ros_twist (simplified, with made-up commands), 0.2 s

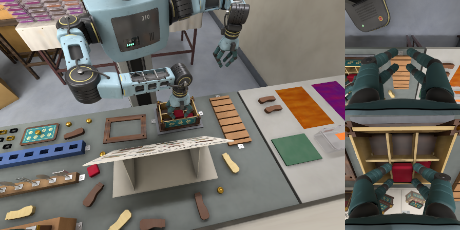R 413 37 79, -1 0 -100, 30 95 0, 39, tips 19 -28 131, 19 28 131, -19 28 131, -19 -28 131. L 313 341 180, 0 -1 -100, 31 95 -1, 15, tips 19 16 131, 19 -16 131, -19 -16 131, -19 16 131. Base. Camera 786 -194 691, -50 27 -82, 47 88 -1

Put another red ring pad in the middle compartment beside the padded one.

right_twist: {linear: {x: 0.000, y: 0.000, z: 0.000}, angular: {x: 0.00, y: 0.00, z: 0.00}}
right_gripper: {position: 0.045}
right_thumb: {thumb_x: 0.000, thumb_y: -0.023, thumb_z: 0.001}
right_index: {index_x: 0.000, index_y: 0.024, index_z: 0.001}
right_middle: {middle_x: 0.000, middle_y: 0.023, middle_z: 0.001}
right_ring: {ring_x: 0.000, ring_y: -0.026, ring_z: 0.001}
left_twist: {linear: {x: 0.000, y: 0.000, z: 0.000}, angular: {x: 0.00, y: 0.00, z: 0.00}}
left_gripper: {position: 0.016}
left_thumb: {thumb_x: 0.000, thumb_y: 0.000, thumb_z: 0.000}
left_index: {index_x: 0.000, index_y: 0.000, index_z: 0.000}
left_middle: {middle_x: 0.000, middle_y: 0.000, middle_z: 0.000}
left_ring: {ring_x: 0.000, ring_y: 0.000, ring_z: 0.000}
cmd_vel: {linear: {x: 0.000, y: 0.000}, angular: {z: 0.00}}
